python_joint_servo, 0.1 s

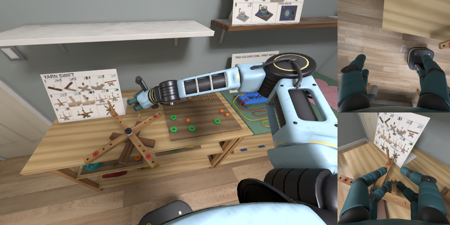R joints 109 41 -114 113 -130 28 -30, 563 -9 239, 62 57 -54, 67 -74 0, 27, tips 19 -21 131, 19 21 131, -19 12 133, -19 -11 133. L joints 111 80 -92 83 -89 109 -87, 430 517 282, 0 0 -100, 0 -100 0, 112, tips 19 66 131, 19 -66 131, -19 -66 131, -19 66 131. Torso joints 691. Base. Head -19 46. Camera 129 -25 591, 65 -23 -73, -33 -94 0
right.servo_j([1.894, 0.716, -1.991, 1.970, -2.275, 0.496, -0.526])
right.gripper.move(0.027)
right.move_thumb(0.019, -0.021, 0.131)
right.move_index(0.019, 0.021, 0.131)
right.move_middle(-0.019, 0.012, 0.133)
right.move_ring(-0.019, -0.011, 0.133)
left.servo_j([1.943, 1.401, -1.612, 1.446, -1.549, 1.902, -1.523])
left.gripper.move(0.112)
left.move_thumb(0.019, 0.066, 0.131)
left.move_index(0.019, -0.066, 0.131)
left.move_middle(-0.019, -0.066, 0.131)
left.move_ring(-0.019, 0.066, 0.131)
torso.move(0.691)
base.move(0.000, 0.000, 0.000)
head.move(-0.338, 0.811)

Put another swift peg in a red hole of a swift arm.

right.servo_j([1.892, 0.574, -1.967, 1.949, -2.254, 0.473, -0.524])
right.move_thumb(0.019, -0.022, 0.131)
right.move_index(0.019, 0.022, 0.131)
right.move_middle(-0.019, -0.003, 0.127)
right.move_ring(-0.019, 0.001, 0.127)
left.servo_j([1.943, 1.402, -1.612, 1.447, -1.548, 1.901, -1.523])
head.move(-0.339, 0.811)
